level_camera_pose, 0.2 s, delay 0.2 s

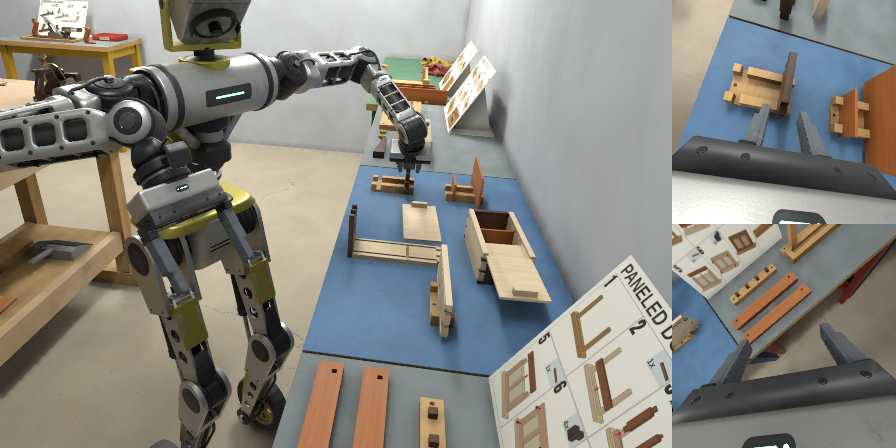R -145 355 551, 51 77 -39, -62 0 -79, 96. L 233 514 1361, 12 74 66, 99 -2 -16, 38. Base. Camera 611, 2 46 89, 100 -4 0
R464589388551577461438500421096 L558628590512574566599498484038 B500500500

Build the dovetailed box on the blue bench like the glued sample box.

L560641603510571570599500485038
